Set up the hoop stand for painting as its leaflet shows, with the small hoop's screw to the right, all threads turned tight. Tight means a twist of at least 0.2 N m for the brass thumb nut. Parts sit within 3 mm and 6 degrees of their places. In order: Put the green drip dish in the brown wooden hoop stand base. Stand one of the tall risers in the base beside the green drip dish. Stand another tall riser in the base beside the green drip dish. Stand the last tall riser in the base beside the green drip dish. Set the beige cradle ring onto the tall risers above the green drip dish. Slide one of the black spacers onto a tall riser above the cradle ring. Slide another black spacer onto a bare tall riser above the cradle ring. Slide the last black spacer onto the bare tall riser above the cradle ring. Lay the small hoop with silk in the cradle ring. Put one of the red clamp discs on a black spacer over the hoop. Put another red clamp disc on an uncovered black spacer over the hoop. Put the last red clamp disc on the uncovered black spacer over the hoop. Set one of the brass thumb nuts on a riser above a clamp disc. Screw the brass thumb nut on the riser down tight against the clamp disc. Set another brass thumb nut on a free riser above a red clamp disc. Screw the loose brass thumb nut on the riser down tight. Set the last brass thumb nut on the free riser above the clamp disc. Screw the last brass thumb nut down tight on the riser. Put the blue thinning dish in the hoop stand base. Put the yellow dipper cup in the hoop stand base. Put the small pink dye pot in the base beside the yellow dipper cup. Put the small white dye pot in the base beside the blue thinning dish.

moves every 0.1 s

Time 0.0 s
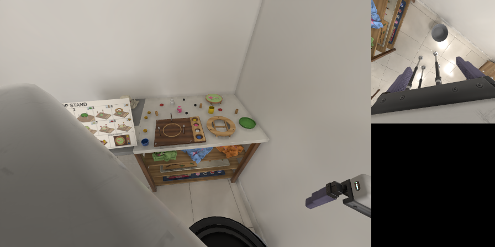C543 R584589262500600501580501440110e565552176

hold
B505502504
B516506513
B532511524
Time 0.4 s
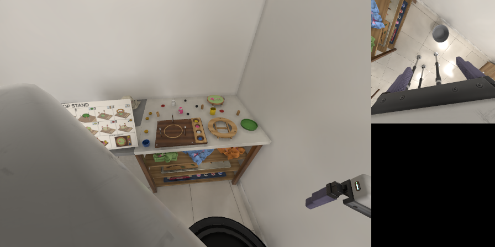C543 R584589262500600501580501440110e564553175

B546517534
B553520540
B552520540
B544516534
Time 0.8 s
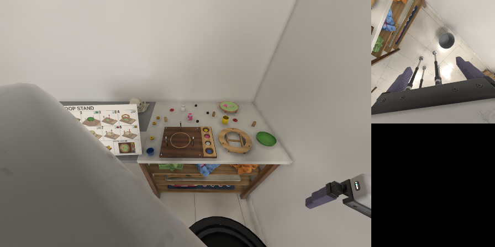C543 R584589262500600501580501440110e564552172

B531511524
B515505512
B511503508
B520503514
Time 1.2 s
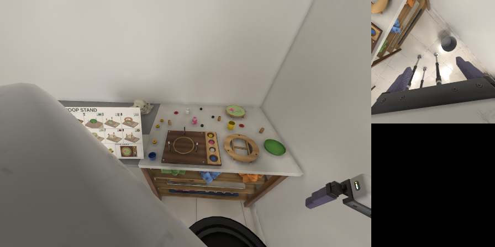C543 R584589262500600501580501440110e565552176

B536506526
B550509535
B557511539
B555511537
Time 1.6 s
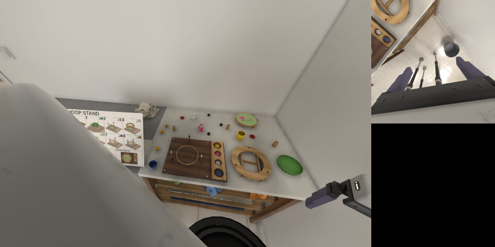C543 R584589262500600501580501440110e563552172

B546509532
B533506523
B516502511
hold
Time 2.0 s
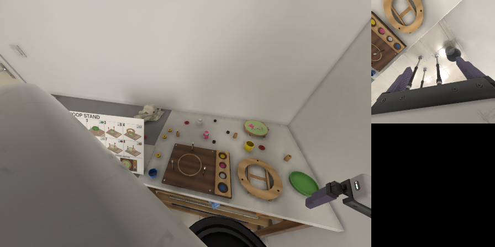C543 R584589262500600500580501440110e564552175

hold
hold
hold
hold
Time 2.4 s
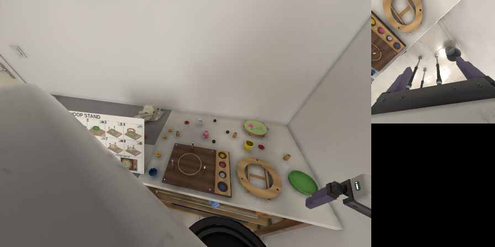C543 R584589262500600501580501440110e565552176

hold
R505504506500501500500
R513510514500502500500
R523517525500503500500
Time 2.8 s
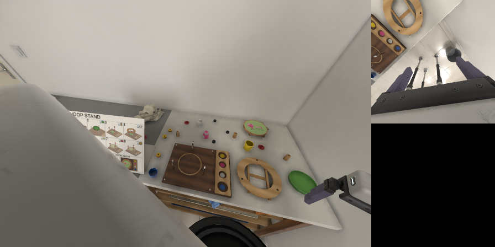C543 R587592266499600501579501438110e567552178

R530522533500504500460e528498529
R533525539500505499460e531498535
R534526540500505499460e531501537
R534526540500505499500e530504538
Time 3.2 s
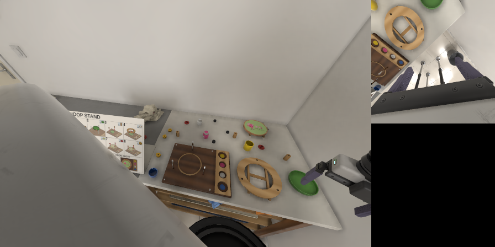C543 R600602281499600500575500433097e579552191

R535527540500505499460e528507538
R534528540501505499460e526510539
R534529539501505500460
R533530538501505500460
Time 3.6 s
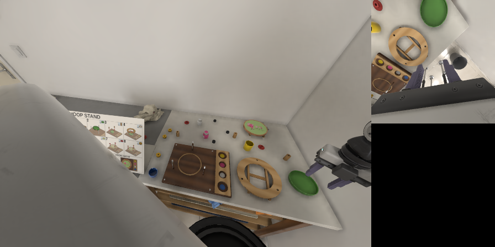C543 R614613297499600500570501428042e590556207

R533532537500505499500
R532534537500505499500e517517539
R531536536500505499500e515519540
R529538533501505499500e513522538
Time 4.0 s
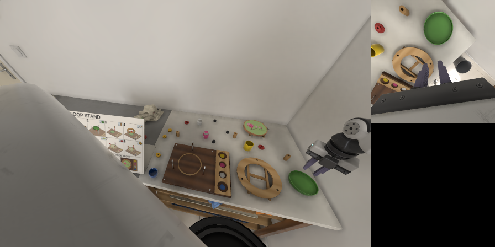C543 R625625310499600500565500424023e597564224

R527541531501505499500e510523535
R524543527501505499500
R520545522500505499500
R514545515500504500500
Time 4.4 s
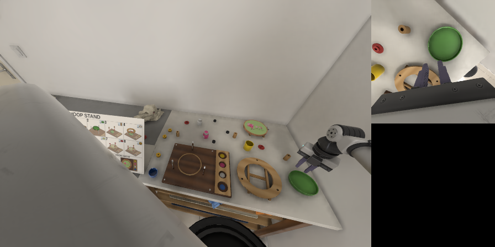C543 R635645322500600500559500419023e601574237

R509542509500503500500
R505532504501502499500e501515506
R502521501
R502510500500501499500
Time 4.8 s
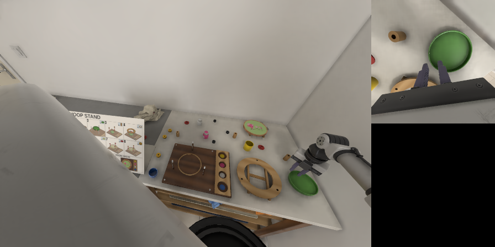C543 R636656324500600500557500418023e601581241

hold
hold
hold
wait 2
R500503503
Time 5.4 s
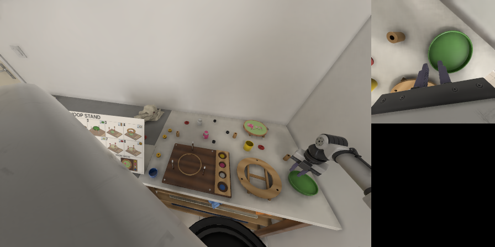C543 R637657324500600500557500418023e601582242

R500507506
R499511507
R500513506
R501513504
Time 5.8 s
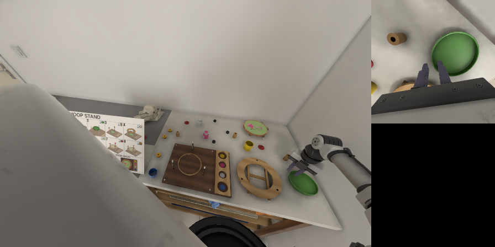C543 R636661326500600500557500418023e601584244

R500512502
R499509500
R500506500
R501503500
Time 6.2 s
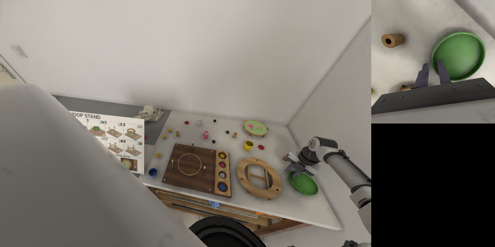C543 R636665327500600500557500418023e601587245

hold
hold
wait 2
R500501500
R500501500500500501476
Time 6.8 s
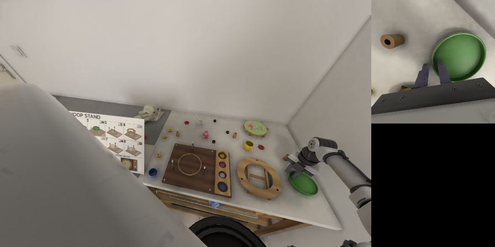C543 R636665327500600500557500418023e601587245

hold
hold
hold
hold
